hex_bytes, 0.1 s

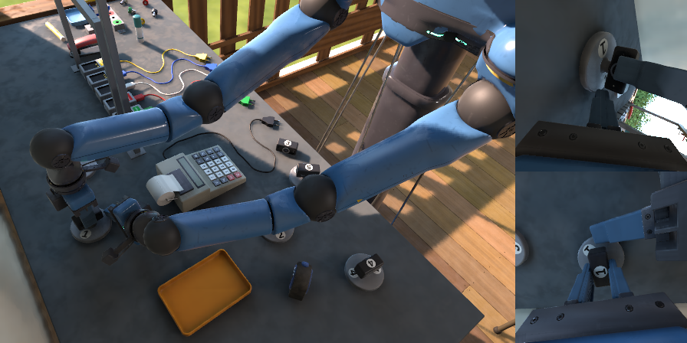R -322 758 455, -1 100 -1, 69 0 -72, 28. L -275 782 485, -67 51 54, -39 -86 33, 0. Base. Camera 1678, 7 78 63, 100 -9 0

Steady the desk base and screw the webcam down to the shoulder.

8077F980780680AA6FFEF800800800800800800FC9800800800
